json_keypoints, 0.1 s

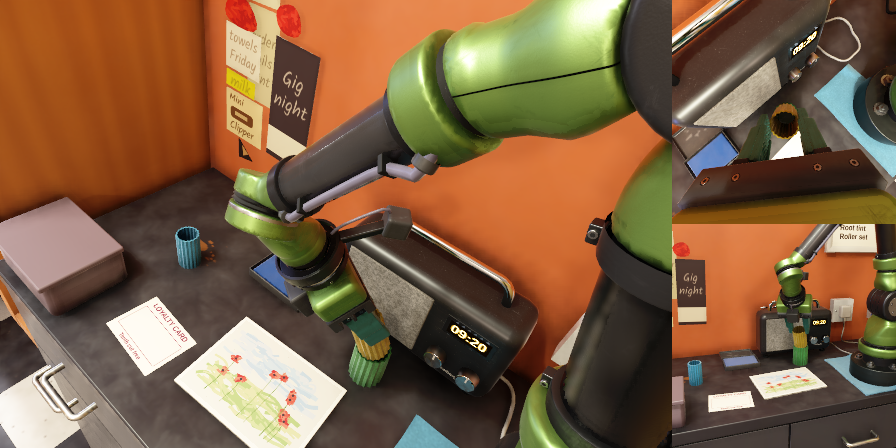R 209 -126 125, -35 -46 -82, -84 54 6, 39. Camera 87 183 536, 40 -65 -65, -77 -62 15
{"arm": {"points": [251.3, -71.1, 222.7, 234.0, -142.2, 123.2, 184.6, -110.5, 126.5]}}

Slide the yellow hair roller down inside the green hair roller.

{"arm": {"points": [247.8, -74.7, 224.8, 229.3, -140.0, 122.9, 188.2, -113.7, 125.2]}}
